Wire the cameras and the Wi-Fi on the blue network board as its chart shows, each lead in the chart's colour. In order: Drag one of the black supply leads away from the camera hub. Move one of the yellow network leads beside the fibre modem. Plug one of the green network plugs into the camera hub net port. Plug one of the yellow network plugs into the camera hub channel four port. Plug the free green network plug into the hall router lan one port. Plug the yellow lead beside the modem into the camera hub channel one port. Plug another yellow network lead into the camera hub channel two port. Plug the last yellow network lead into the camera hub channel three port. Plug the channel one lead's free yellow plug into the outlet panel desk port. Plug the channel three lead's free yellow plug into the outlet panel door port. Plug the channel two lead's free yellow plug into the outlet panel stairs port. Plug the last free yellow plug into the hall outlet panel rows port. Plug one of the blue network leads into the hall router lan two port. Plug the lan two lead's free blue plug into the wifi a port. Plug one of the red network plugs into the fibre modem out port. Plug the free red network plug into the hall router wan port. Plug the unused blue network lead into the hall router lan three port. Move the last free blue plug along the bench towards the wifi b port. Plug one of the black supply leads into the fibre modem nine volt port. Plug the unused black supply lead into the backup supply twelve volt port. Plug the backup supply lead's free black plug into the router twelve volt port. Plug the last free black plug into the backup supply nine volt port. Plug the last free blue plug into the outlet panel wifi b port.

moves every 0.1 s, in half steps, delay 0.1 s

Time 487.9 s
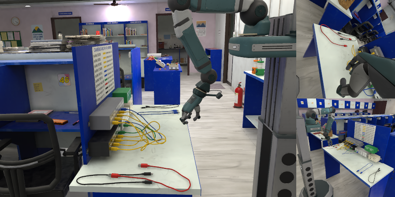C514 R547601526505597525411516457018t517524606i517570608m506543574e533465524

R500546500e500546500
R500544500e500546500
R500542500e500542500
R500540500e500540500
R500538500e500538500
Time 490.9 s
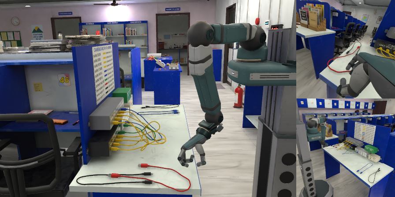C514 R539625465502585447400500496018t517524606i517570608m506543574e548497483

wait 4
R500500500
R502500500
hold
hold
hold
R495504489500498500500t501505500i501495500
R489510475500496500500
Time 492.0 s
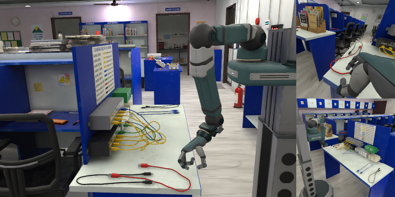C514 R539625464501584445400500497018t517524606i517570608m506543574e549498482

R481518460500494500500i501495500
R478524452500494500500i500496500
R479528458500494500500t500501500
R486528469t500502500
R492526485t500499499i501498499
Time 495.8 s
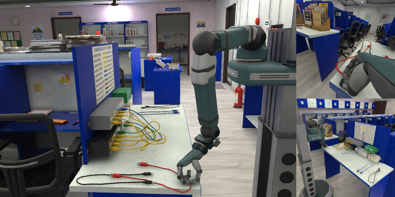C514 R534634453504584445400500492000t518538606i519552607m507544567e552505479

R500470500i501496498m500500497
R500464500m500501498
R500464500t500505498i501495498
R500470500m500501499
R500478502i501495497
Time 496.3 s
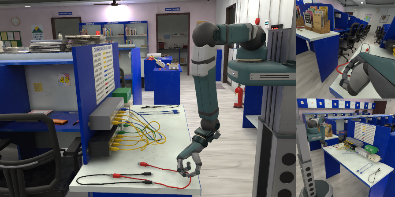C514 R534625453504584446400500492000t518538606i519552608m507544563e552496479

R500488500i501495497
Rt501506497i501494497
hold
Rt500506497
R500498500502498500500
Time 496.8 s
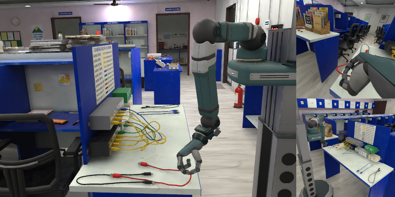C514 R534624453504584446400500492000t518538607i520552608m507545563e552494479

R498488502506496501500i501494496
R493472505510494501500
R485448508516490502500
R479424509525484503500
R475406511530480500500
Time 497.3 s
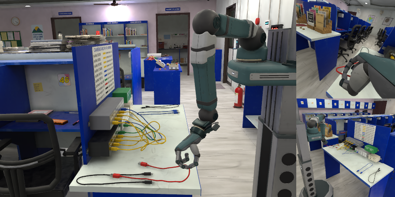C514 R531614454507590456401500484000t518538607i520551608m507545563e552480482

R473398513532478498500
R471396513532480496500
R471396513529482493500
R474396515525484491500
R474396517521486493500
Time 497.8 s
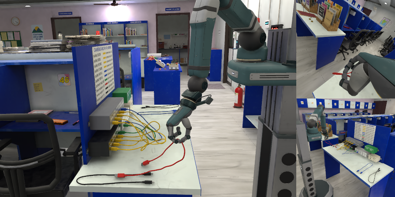C514 R525588459515597482405509469000t518538607i520551608m507545563e561450494

R476396519518486496500
R476396521514488500500
R478398521510488503500
R478398523511488505500
R478398523511488505500
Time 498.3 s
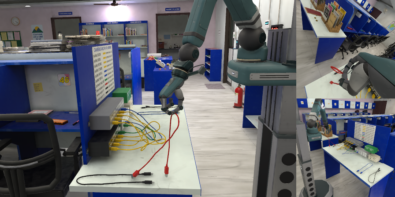C514 R519562465516599496409513460000t518538607i520551608m507545563e575432507

R479396525509488505500
R481400526509488505500
R483406530511488505500
R493424543511490505500
R505444562509494505500
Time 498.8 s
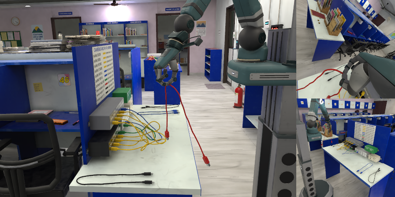C514 R515538473511599505413512452000t518538607i520552608m507545563e589422519

R518466583508498503500
R525482596508502503500
R528492603510504501500
R528494605510506501500
R528494605511506495500
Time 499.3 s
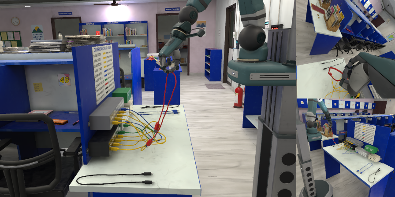C514 R521532493508599512412513453000t518538607i520552608m507545563e600418527

R529494607513508490500
R529494607513510486500
R529496609512512484500
R523496610510512485500
R515496611509514487500
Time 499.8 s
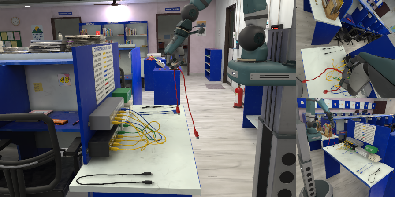C514 R530531522520596521411526464000t518538607i520552608m507545563e611416534

R503498614509516491500
R496498617507518495500
R490500618508518497500
R488500618508516499500
R488502618508514499500
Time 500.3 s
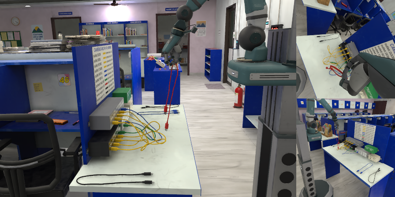C514 R529530549527593523408532479000t518538607i520552608m507545563e609416536

R488500618506514499500
R490500618506514499500
R489500616506512499500
R489502616506510497500
R487502614506506497500
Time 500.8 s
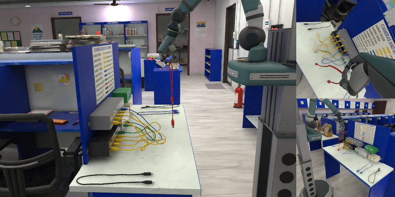C514 R526530576532592524407534491000t518538607i520552608m507545563e600418542

R474508606505498493500
R459514593505488489500
R439524582504476485500
R426530569502468482500
R421532562500464480500
